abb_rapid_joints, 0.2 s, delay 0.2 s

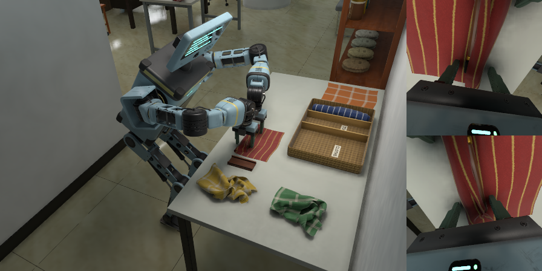R joints 138 21 -108 102 100 -75 -12, 489 -62 817, 0 0 -100, 100 -1 0, 66. L joints 135 22 -105 102 98 -78 -12, 490 62 817, 0 0 -100, -100 1 0, 66. Torso joints 297. Base. Camera 960 -1243 1825, -41 69 -60, 88 47 -7
T_ROB_R: MoveAbsJ [137.9,21.5,-108.0,102.3,100.3,-74.8,-12.2], vmax, fine, tool0;
T_ROB_R: g_MoveTo 65.7;
T_ROB_L: MoveAbsJ [135.1,22.2,-104.7,102.3,97.8,-77.5,-12.5], vmax, fine, tool0;
T_ROB_L: g_MoveTo 66.0;
Set_torso [297.4];
Set_base [0.0,0.0,0.0];

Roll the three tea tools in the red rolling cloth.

T_ROB_R: MoveAbsJ [138.0,21.4,-108.0,102.7,100.1,-74.9,-11.7], vmax, fine, tool0;
T_ROB_R: g_MoveTo 59.7;
T_ROB_L: g_MoveTo 60.0;
Set_base [0.1,0.3,0.0];
